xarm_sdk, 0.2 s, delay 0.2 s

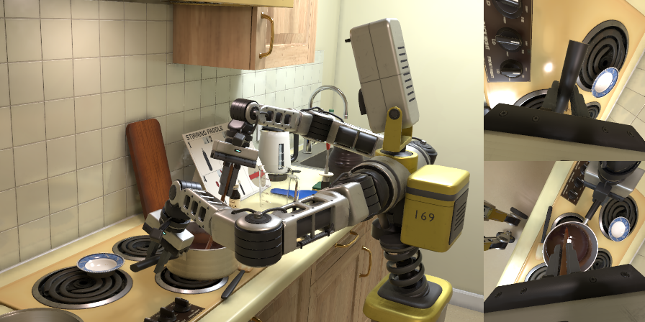R 403 203 239, 4 30 -95, 69 68 25, 9. L 465 402 93, 41 4 -91, 91 2 41, 23. Base. Camera -375 1341 673, 52 -81 -25, -83 -55 4
right.set_servo_cartesian([402.7, 203.3, 238.5, 165.3, -10.4, 137.5])
right.set_gripper_position(67)
left.set_servo_cartesian([465.4, 402.2, 92.5, 155.5, -1.7, 91.9])
left.set_gripper_position(177)
base.move(0.0, 0.0, 0.0)

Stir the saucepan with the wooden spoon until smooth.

right.set_servo_cartesian([430.8, 216.7, 249.2, 162.4, -9.1, 137.6])
right.set_gripper_position(0)
left.set_servo_cartesian([465.7, 402.2, 92.3, 155.4, -1.6, 92.2])
left.set_gripper_position(134)
base.move(-0.1, 0.0, 0.0)
